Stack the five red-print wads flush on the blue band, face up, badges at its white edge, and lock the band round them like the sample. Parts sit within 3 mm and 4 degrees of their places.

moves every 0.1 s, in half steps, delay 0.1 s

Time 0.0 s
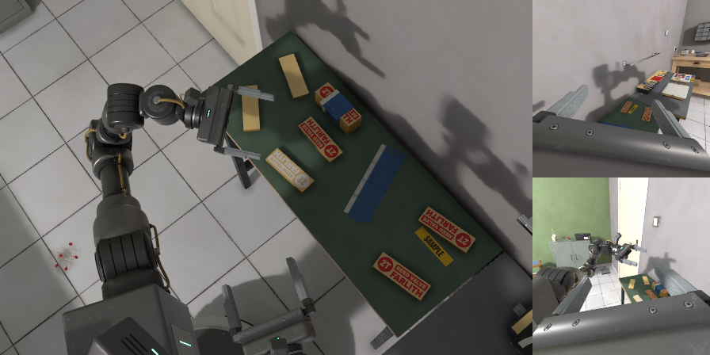C568 R476735297469507595592476532110e541763204 L478755374597507477476530408110e378803392

hold
B502500504
B506500514
B511500529
L500502503 B517501543
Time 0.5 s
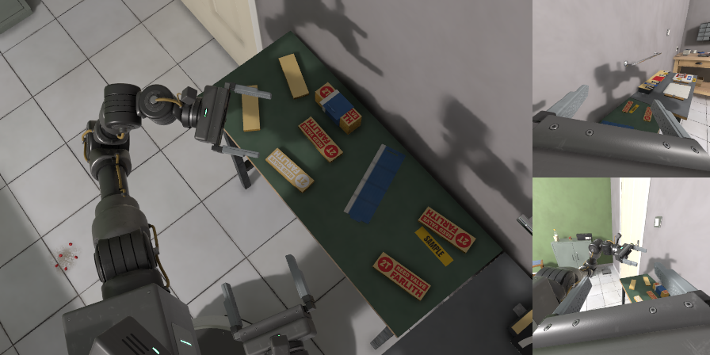C568 R476734300465507593590476536110e545763210 L475755377598507481480531407110e375803392

B522501554
R499500504 B526501563
L499500501 B528502570
B529502575
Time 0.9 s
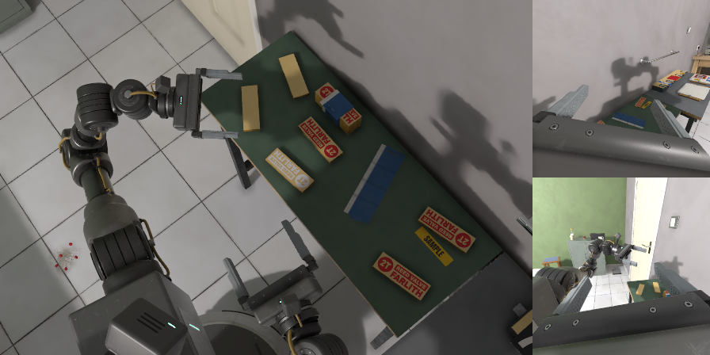C568 R474735315449507586582476551110e558763239 L459755391600507499497530405110e358803386

B530502574
B530502572
B528502569
B524502561
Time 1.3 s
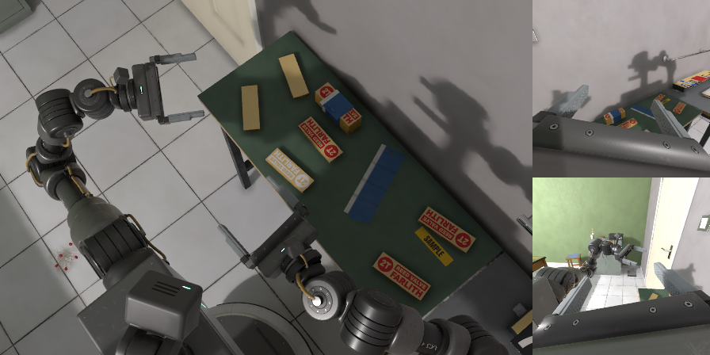C568 R469735332431507572569476568110e567763275 L438755403598507521517530406110e340803376

B520501551
L500498497 B516501539
R501500496 B510501525
B505501511
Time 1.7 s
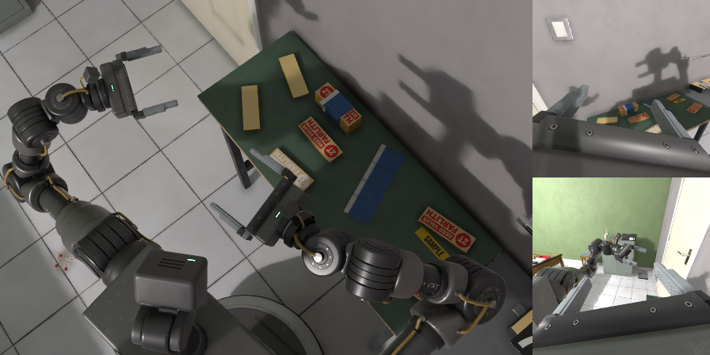C568 R464735341423507563560476576110e569763297 L425755408594507532529530409110e331803369

L503498497
R501498496
hold
hold
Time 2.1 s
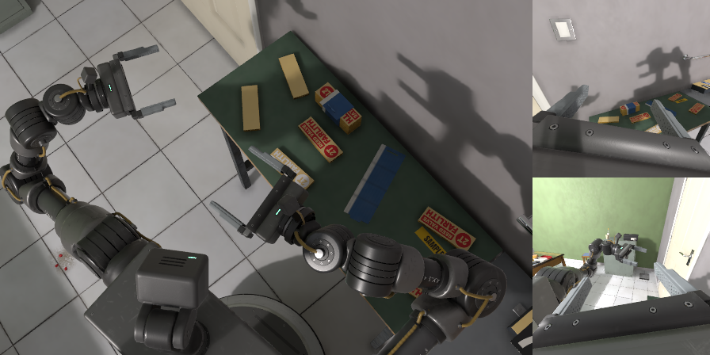C568 R464735341423507563560476576110e569763297 L425755407594507533529530409110e331803369

hold
R508510497499500499462 B500500500
R518522495497500497500
R535538491493502496500
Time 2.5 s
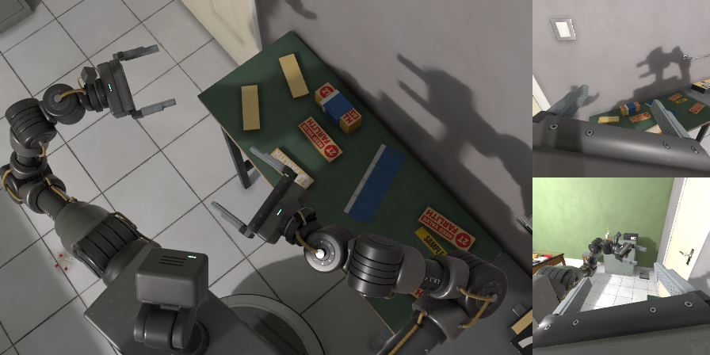C568 R466737340423508563560476576096e570765295 L425755408594507533529530409110e331803369

R548554489491502495500
R561572485490502494500
R570582482487500491500
R574586480485500492500
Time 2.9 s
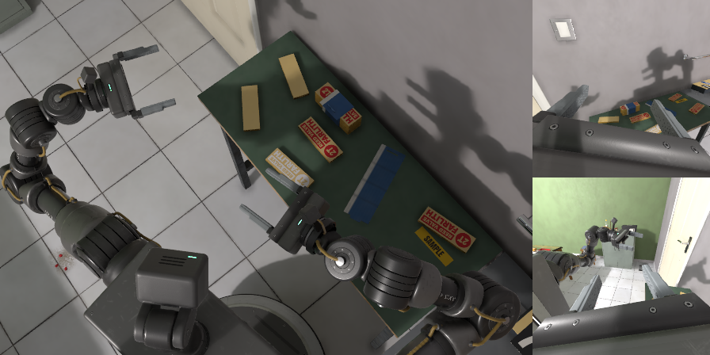C568 R477750338424516563560479577072e578774284 L425755408594507532529530409110e331803369

R573588482485502492500
R573588482487502491500
R574588483485502490500
R574586483485502490500
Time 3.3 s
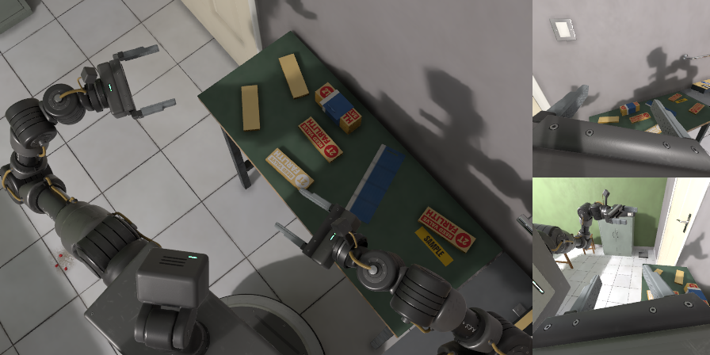C568 R492768334426527562560483578072e585787266 L425755408594507532529530409110e331803369

R573586482484502491500
R574586480485502492500
R575588482487502491500
R575588482485502490500
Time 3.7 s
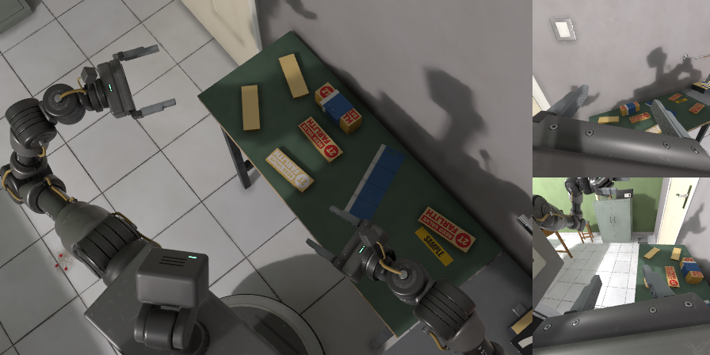C568 R507786330429537560560488579072e588795248 L425755408594507532529530409110e331803369

R573588482485502490500
R573586482484502491500
R574588480484502491500
R574586480487502491500
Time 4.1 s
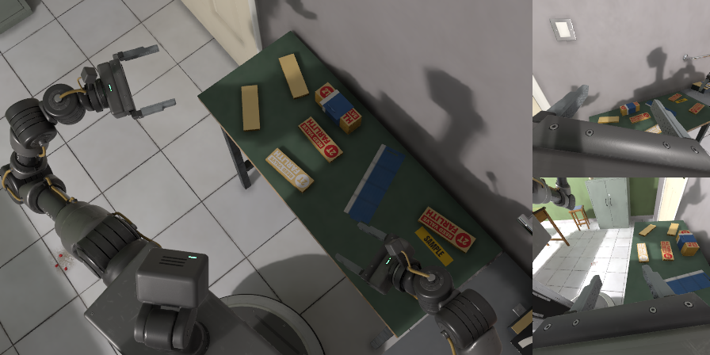C568 R522803326432548556560493579072e589798235 L425755408594507533529530409110e331803369

R575588482487502491500
R575586482487502491500
R574586480485502490500
R571586480485502490500
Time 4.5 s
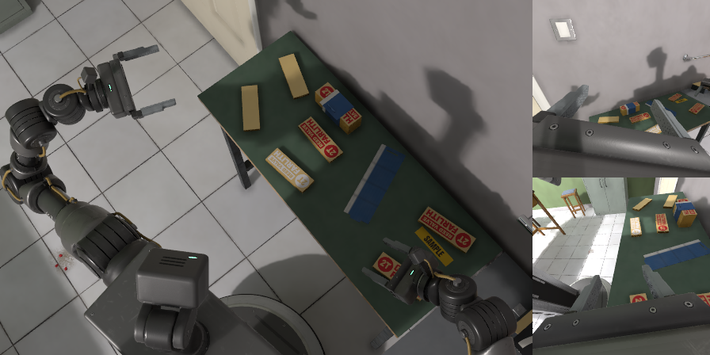C568 R539823321437558551561497579072e588799227 L425755408594507533529530409110e331803369

R567584482487502491500
R555572487490502494500
R542562489491502495500
R524544494
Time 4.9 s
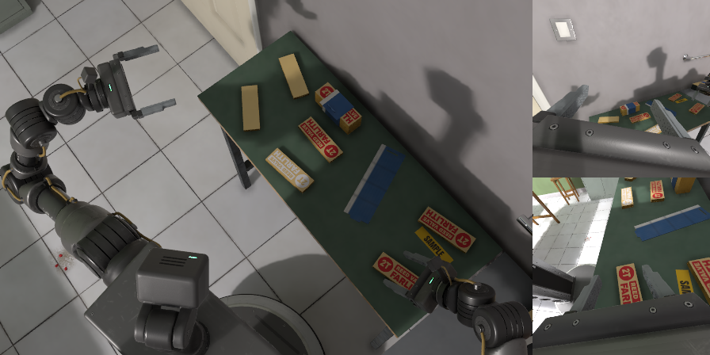C568 R549836318439563548562500579072e588800224 L425755408594507533529530409110e331803369

R511526497
R503512500499500499500
hold
hold
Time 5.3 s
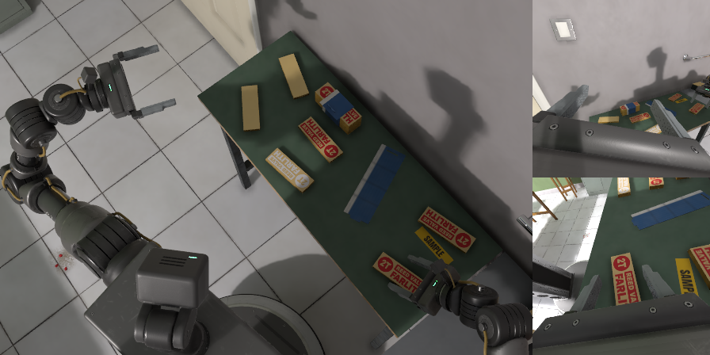C568 R550840318440565547562501579072e587801224 L425755408594507533529530409110e331803369

hold
R500506500
R500514500
R500524500501500499500
R501528501
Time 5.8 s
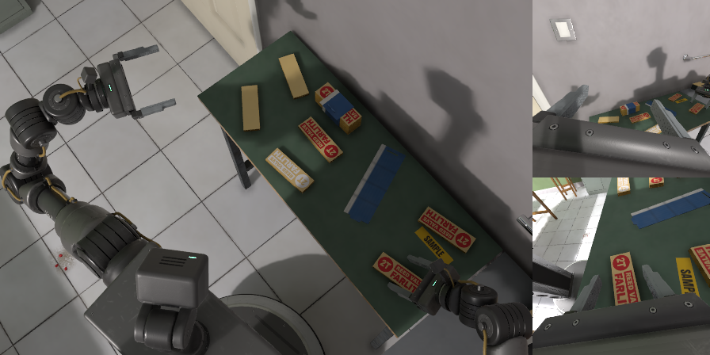C568 R550842318440565547562500579072e587802224 L425755408594507533529530409110e331803369

R503524500
R501518499
hold
hold
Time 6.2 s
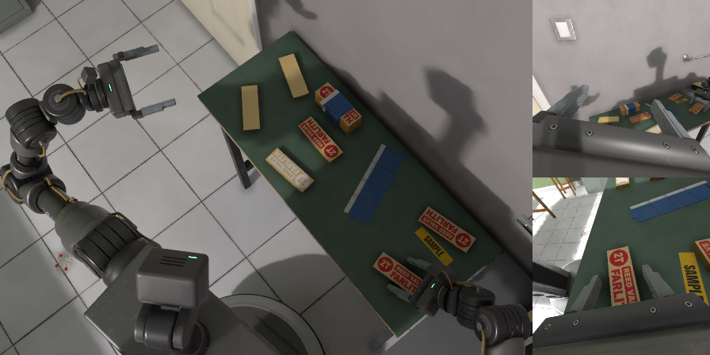C568 R551847318440565547562500579072e586803224 L425755408594507533529530409110e331803369

R500500500
hold
hold
R500500500500500500468
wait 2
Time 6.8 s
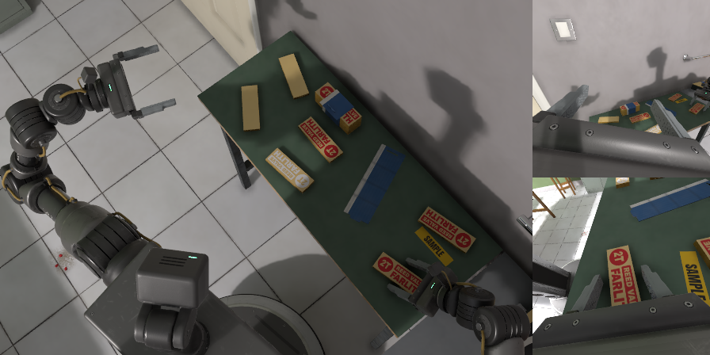C568 R551847318440565547562500579054e586803224 L425755408594507533529530409110e331803369

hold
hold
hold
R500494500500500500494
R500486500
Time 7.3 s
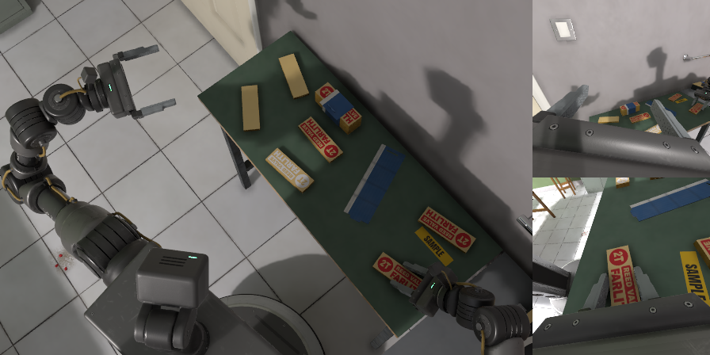C568 R550846318440565547562500579045e586803224 L425755408594507533529530409110e331803369

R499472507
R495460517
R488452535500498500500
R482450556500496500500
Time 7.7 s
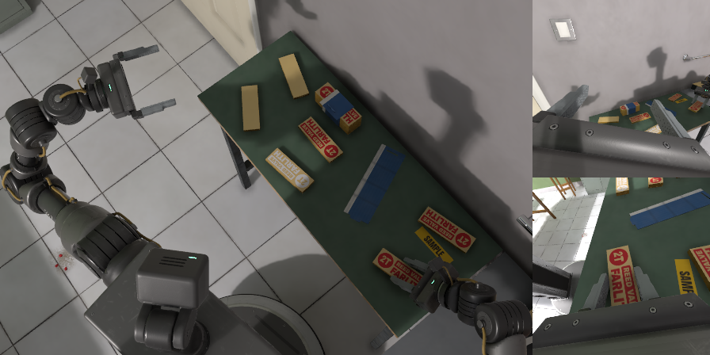C568 R550839321440565547561499579045e587801228 L425755407594507533529530409110e331803369

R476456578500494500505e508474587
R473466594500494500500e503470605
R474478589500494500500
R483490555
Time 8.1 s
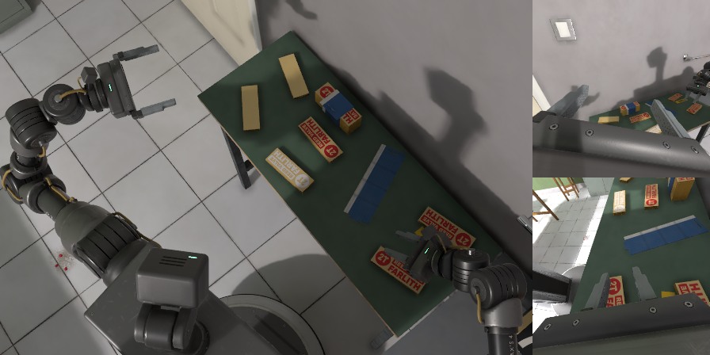C568 R545832338438565544558500582040e588796247 L425755408594507533529530409110e331803369

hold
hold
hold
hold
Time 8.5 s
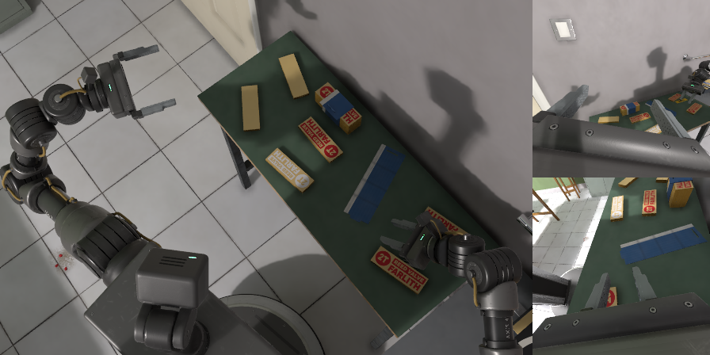C568 R544832341438565544558500582040e588796250 L425755407594507533529530409110e331803369

hold
R502500491500500500532
R506498478500502500500
R511500461
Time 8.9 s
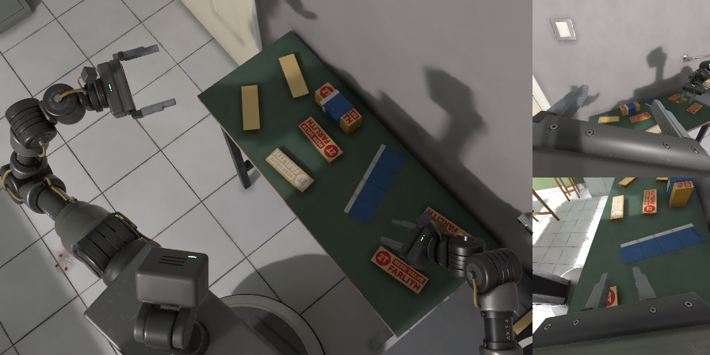C568 R545832339438565544558500581053e588796248 L425755408594507533529530409110e331803369

R514506448500504500500
R515516438
R516524437499504501500
R514528448
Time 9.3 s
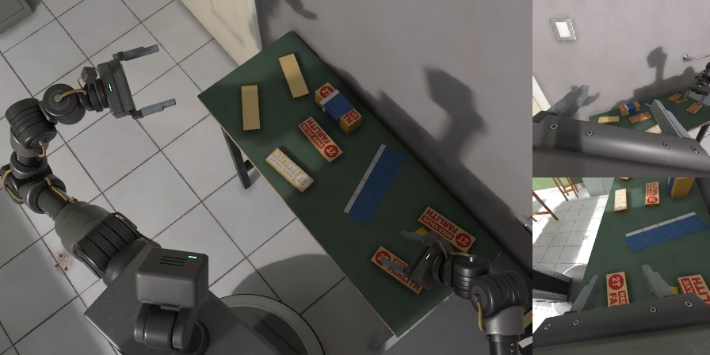C568 R547834328439565546560500580072e589797235 L425755408594507532529530409110e331803369

R511528461500502500500
R506524478
R502518491
R501508499
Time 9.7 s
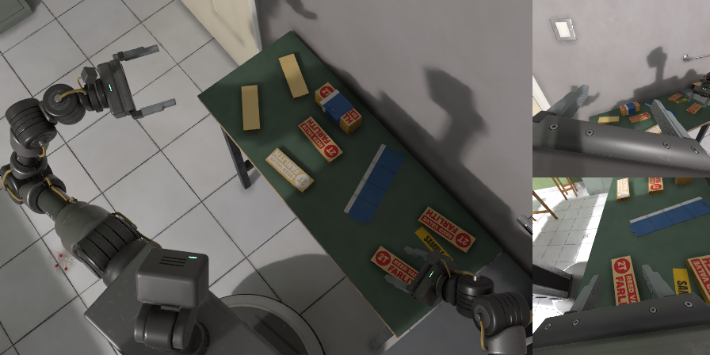C568 R549839322440565546561500579072e588798229 L425755408594507533529530409110e331803369

R500504500
hold
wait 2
R501506499
R501514499
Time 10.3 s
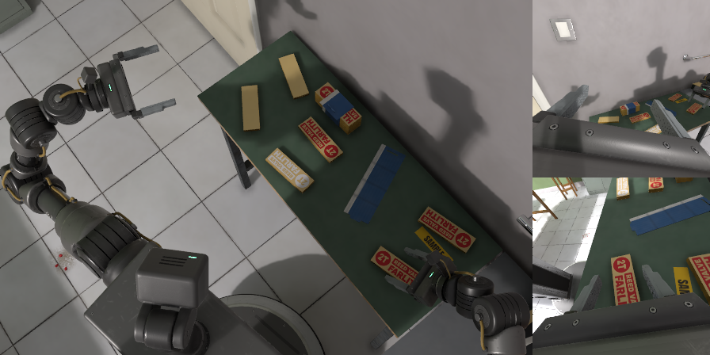C568 R549840322440565546561500579072e588799229 L425755408594507533529530409110e331803369

R504526498501502501500
R504530498
R504526498
R501518499
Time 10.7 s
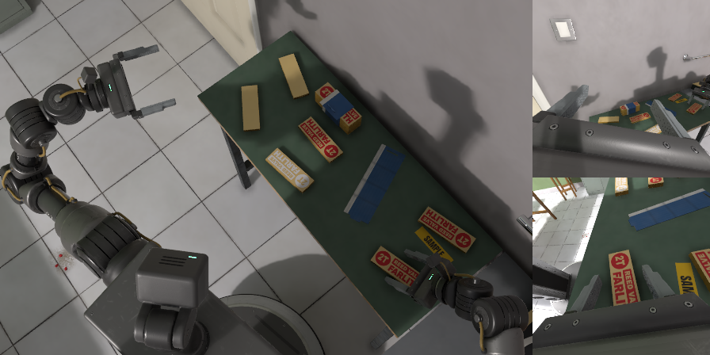C568 R550845322440564547561500579072e587801228 L425755408594507533529530409110e331803369

hold
hold
R500500500
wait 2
R500500500499500501468
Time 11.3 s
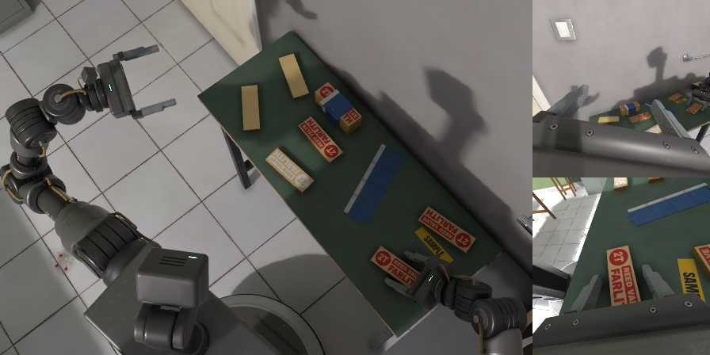C568 R550847322440564547561500579072e587802227 L425755408594507533529530409110e331803369

hold
R500500500500500500500
hold
hold
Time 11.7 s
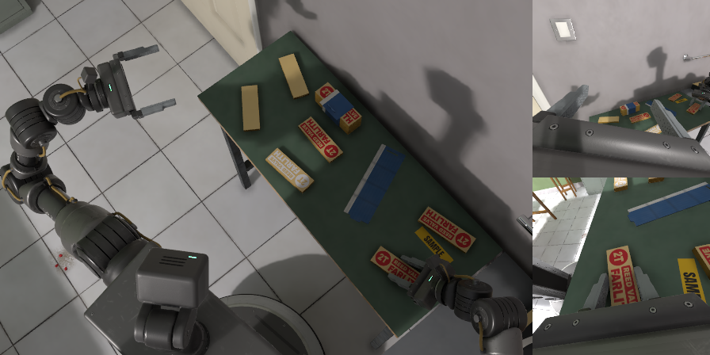C568 R549847322439564547561500579045e587802228 L425755408594507533529530409110e331803369

hold
R500494500500500500494
R500486500
R499474504
R495462514500498500500
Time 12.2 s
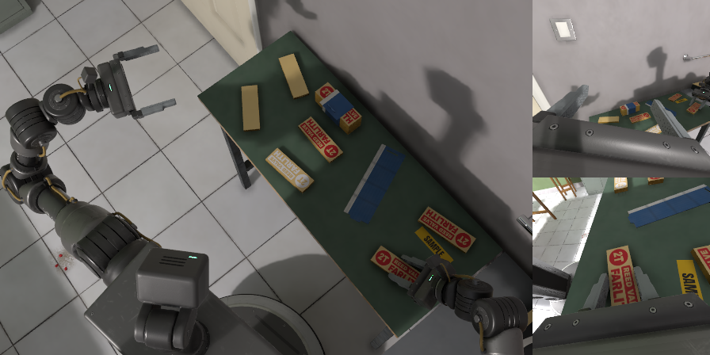C568 R549844322439564547561500579045e587801228 L425755408594507533529530409110e331803369

R490452532
R485450553500496500500
R479456572500494500500
R472466588500494500500
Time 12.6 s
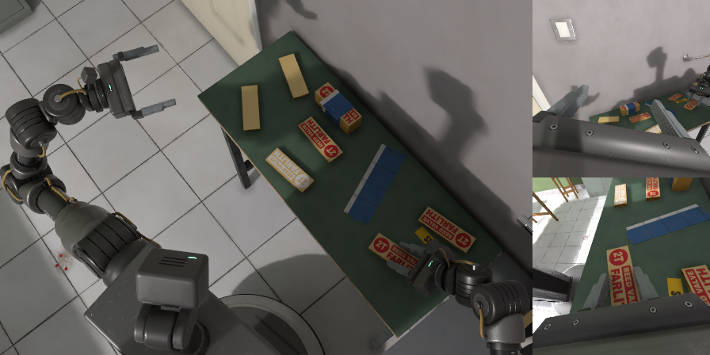C568 R547835332438564545559500581044e588798239 L425755407594507533529530409110e331803369

R470478597500494500500
R467488600500492500500
R468496602500492500500e477470610
R468506602501494499500e472468606
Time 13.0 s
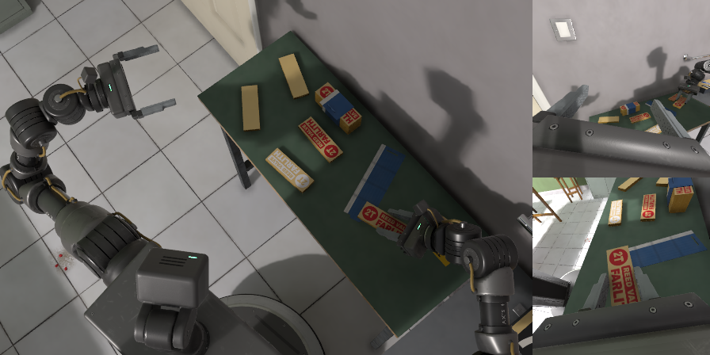C568 R541832352435564541554501584044e585794262 L425755408594507533529530409110e331803369

R473516596501496499500
R475528585501496499500
R481534566501496499500
R487538545
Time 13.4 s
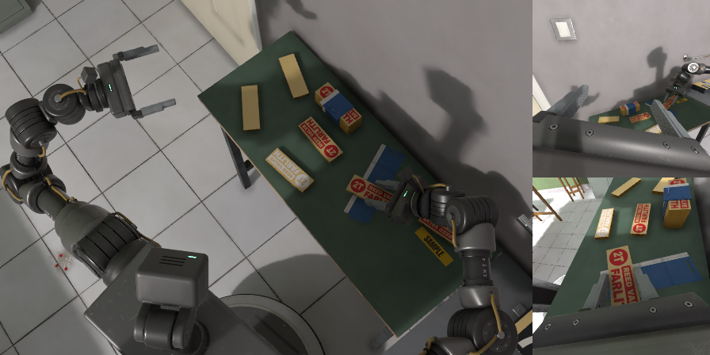C568 R536837370434564539551500586044e577791281 L425755408594507533529530409110e331803369

R494534524500498500500
R498526509
R499514501
R501508499
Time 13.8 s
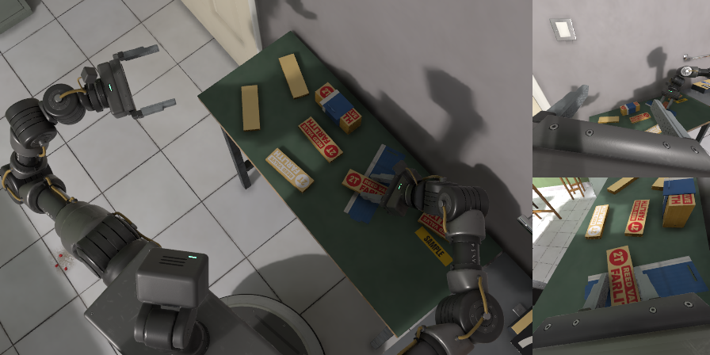C568 R535842373434564539550500586044e574792284 L425755408594507533529530409110e331803369

hold
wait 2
R501502499
R501508499500502500500
R501514499
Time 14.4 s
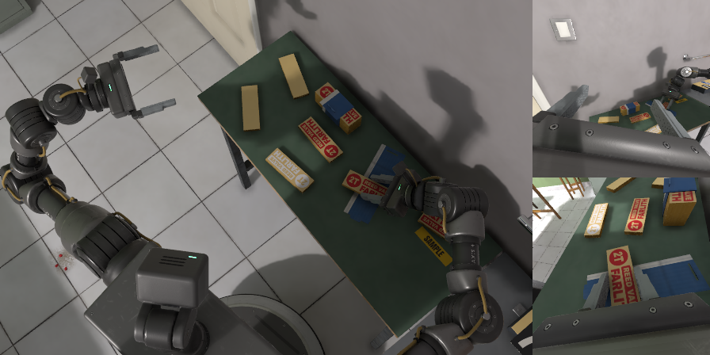C568 R535843373434564539551500586044e574792284 L425755408594507533529530409110e331803369

R501518499
R501516499
R500510500
R500504500
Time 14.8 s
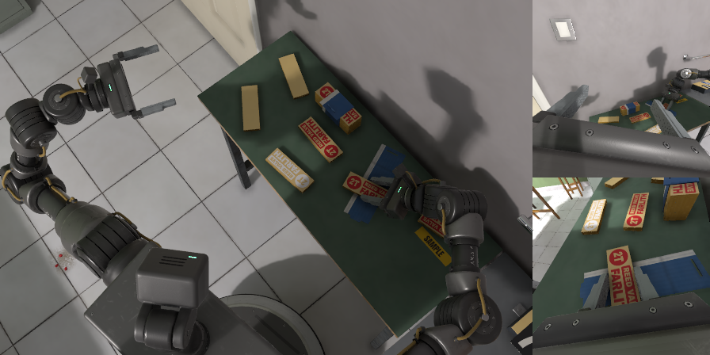C568 R535846372434564539551500586044e574794284 L425755408594507533529530409110e331803369

hold
hold
R500500500500500500528 L500500500500500500460
L500500500500500500460
L500500500500500500460
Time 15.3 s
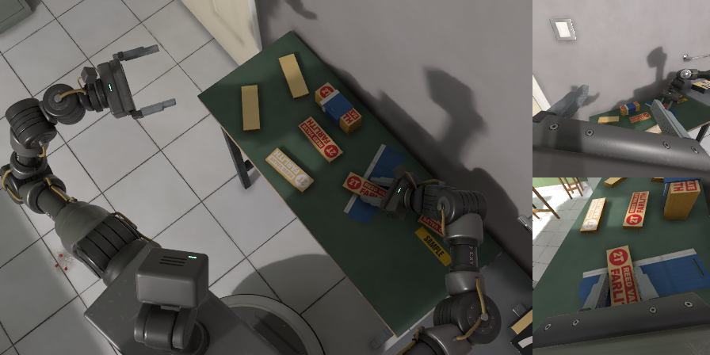C568 R535846373434564539551500586045e574794284 L425755408594507533529530409102e331803369

L500500500500500500465
hold
hold
R500498497
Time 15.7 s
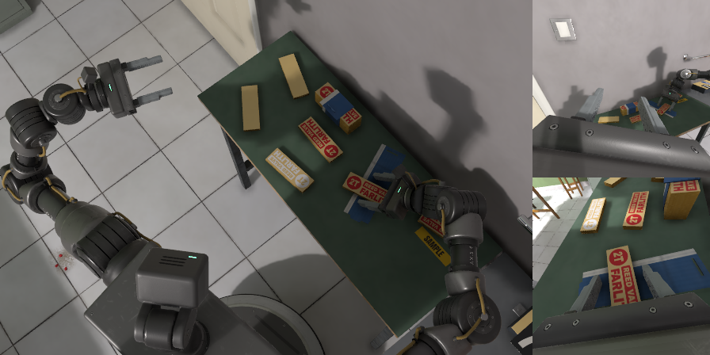C568 R535846373434564539551500586072e574794284 L425755408594507533529530409060e331803369

R500490497 L503502500496500499500
R501480499 L507504501491502498500
R507466495500506500500 L516508503483502495500
R512454489500510500500 L522512506476504494500
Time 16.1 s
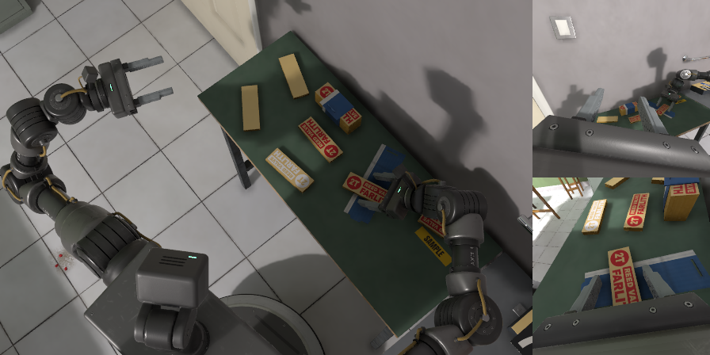C568 R535844372434564539551500586072e575793283 L426756408595507532529526408060e331803370

R519446479500518500500 L527516506468504493500
R527442470500526500500 L529518507464504492500
R533446463497532500500 L530520508461504492500
R540450458497536500500 L530518508463506491500
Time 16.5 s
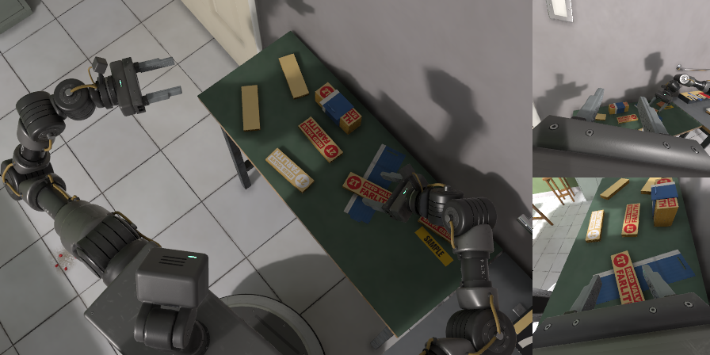C568 R539833368441565548564500577072e582793271 L431759409596510527527503404060e331801371

R541456457497538500500 L530518508463506491500
R541462457497538500500 L530520508463504491500
R540466455497538500500 L532520507461504492500
R540470455499538499500 L532520510461504492500
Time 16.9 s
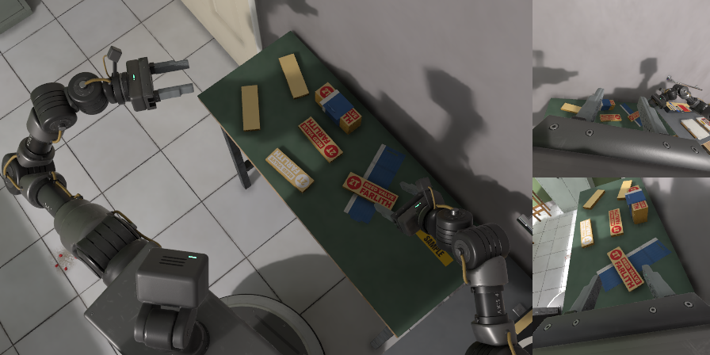C568 R548824359456566561582502557072e587792256 L438763411597510521523476406060e332800373

R543474455499538499500 L532518510463506491500
R543478455497538500500 L530518508463504491500
R544482454497538500500 L532518507463504491500
R541486454497536500500 L533520505461506492500
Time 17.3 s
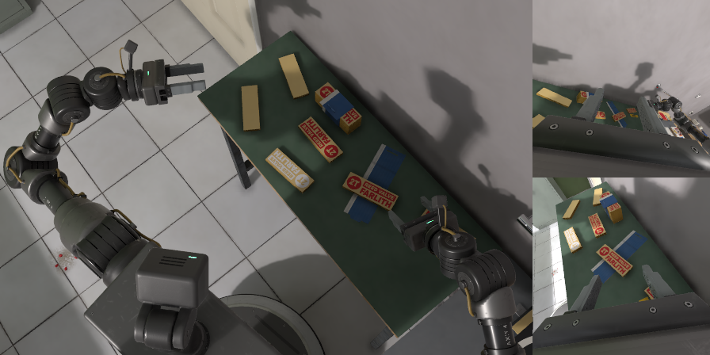C568 R556819349474567570594502533072e590790244 L444767413598510514517450415060e334799376

R537490458499532499500 L538520499463508494500
R532494464499528499500 L546520490464508498500
R524496473499522499500 L557522478465512501500e512466529
R516498482499514501500 L563522468465514503500e518462534
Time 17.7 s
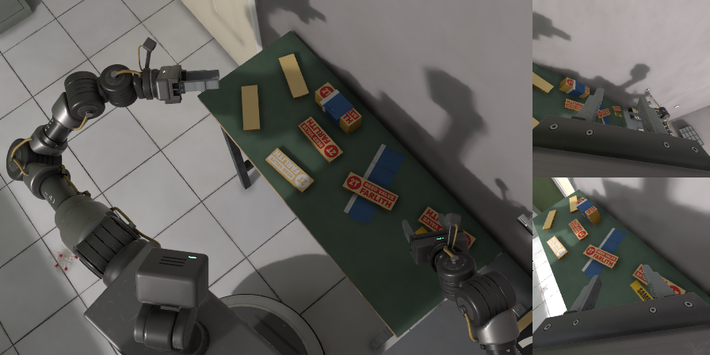C568 R563817341491568573599501511072e592788236 L453771412599509507511429430060e337795380

R509498492 L570524461465516506500e532474542
R504500498500502500500 L571524456465516506500e552498547
L572524455464518508500e568522547
L572524455464518508500
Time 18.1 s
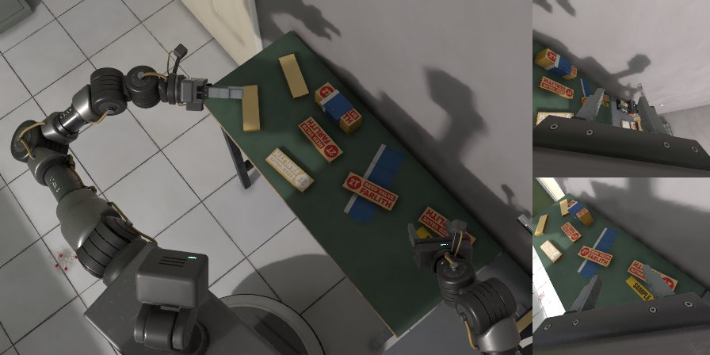C568 R565817339494568573600502507072e592788235 L469777403599514491508413452060e346794389

L575522455466518508500
L575522455466518508500
L574522453466518508500
L571522453465518509500
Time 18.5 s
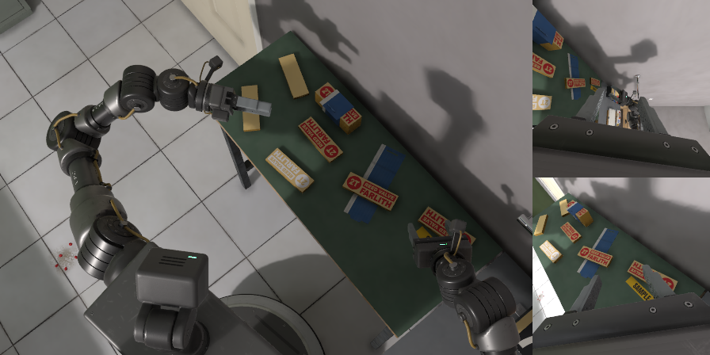C568 R565817339494568573600502507072e592788235 L482781394596515477508405471060e365802396

L568522454467516510500
L565522451469516510500
L562526443473516516500
L557528436477518523500
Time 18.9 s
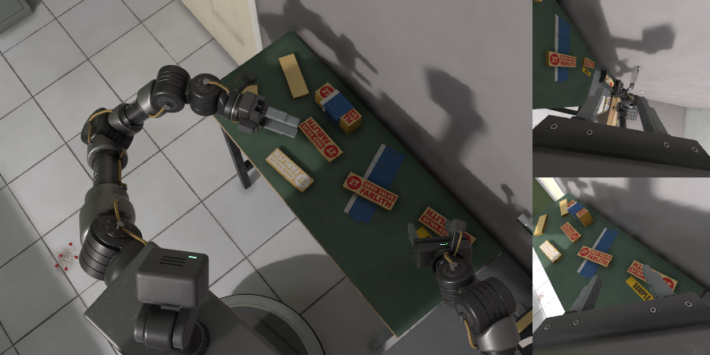C568 R565817339494568573600502507072e592788235 L496786384591515462513401492060e382807399

L551528430482518527500
L547530424485518529500
L544530421488518532500
L544530421489518533500
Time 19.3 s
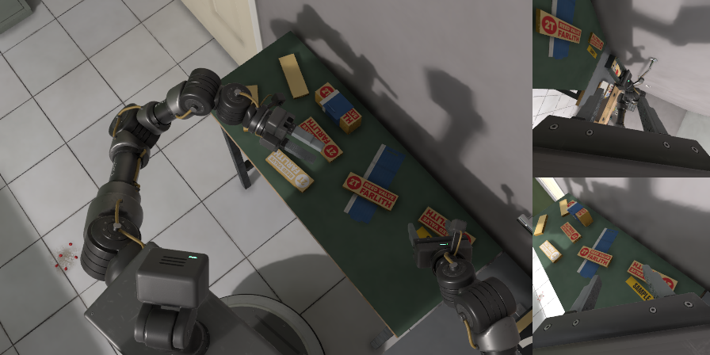C568 R565817339494568573600502507072e592788235 L506792370582526448531405502060e399806402

L544530421488518532500
L542532420486518533500
L541530421486518533500
L539528423489518533500
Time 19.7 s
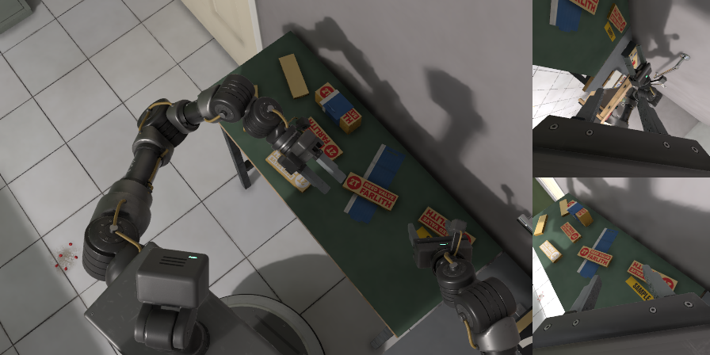C568 R565817339494568573600502507072e592788235 L515798353567538436553415505060e418803402

L533528433492514533500e584472490
L525528448498510533500e566454498
L514530467505506534500e550442504
L503528481510502533500e539432508
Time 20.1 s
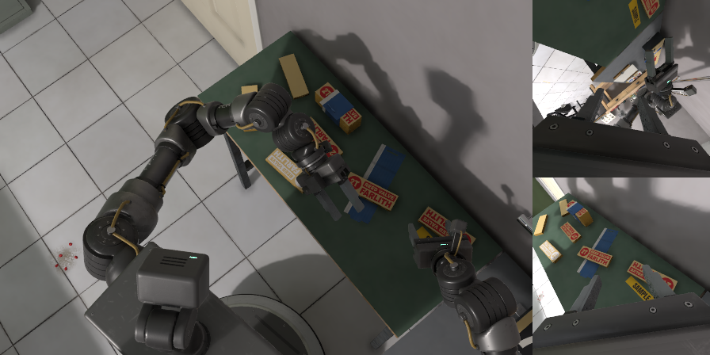C568 R565817339494568573600502507072e592788235 L521804340550549429572430502060e433795400

L495530493516500533500e532424510
L490530502519498533500e526414510
L488530505520496534500e527410506
L486528506520496534500e531410498
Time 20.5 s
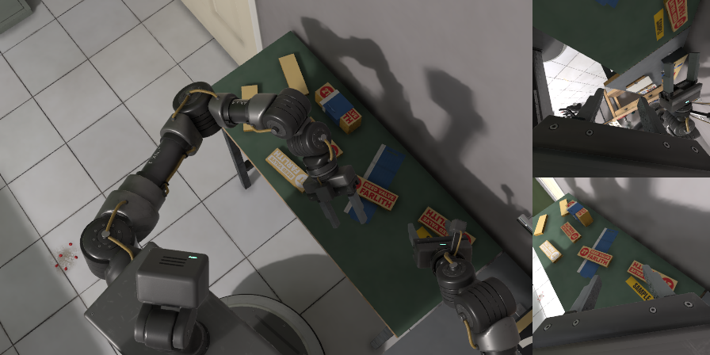C568 R565817339494568573600502507072e592788235 L520811339536567435586449496060e439778402

L488528505520498534500e539412489
L486528506520498534500e543420482
L486528506520496534500e545426476
L486526506522496533500e548428470
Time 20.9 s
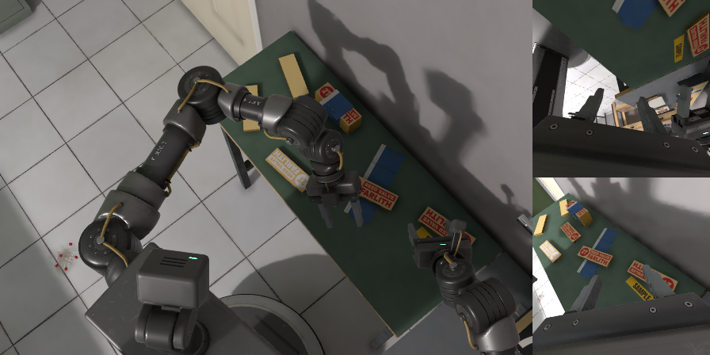C568 R565817340494568573600502507072e592788236 L517816341520582447596472492060e447762399

L485528511523496531500e548430465
L487526521524494530500e545436462
L488524538526490525500e532438467
L487522550528488520500e524444470
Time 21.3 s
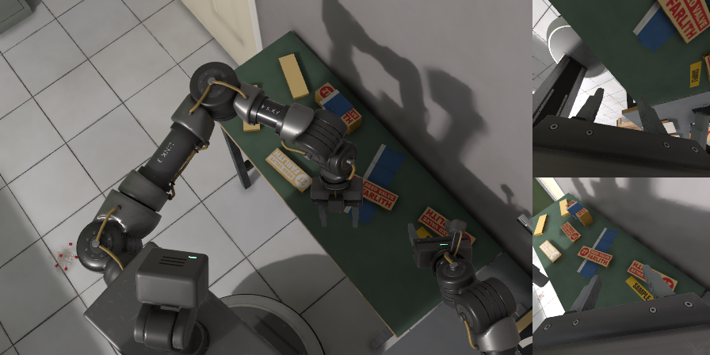C568 R565817339494568573600502507072e592788235 L515822344503592461600494493060e456749392

L487520566531484514500e516452476
L488518570532484510500e510466482
L493510550522490506500
L498504520509496502500
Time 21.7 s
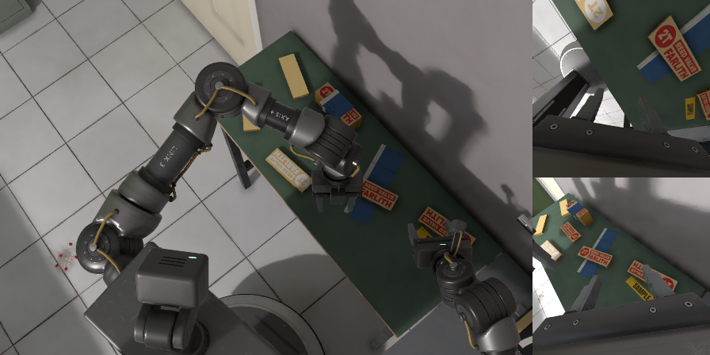C568 R565817339494568573600502507072e592788235 L512826357497598481600504504060e458742388

L500500503
hold
hold
hold
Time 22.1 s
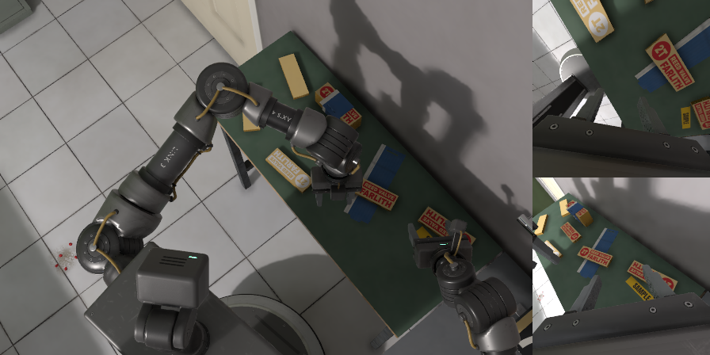C568 R565817339494568573600502507072e592788235 L512826358497598483600504505060e458741388

L496508531514494502500e505478488
L491516564527486506500e509468481
L489518581533482508500
L488518583535480509500e518482476
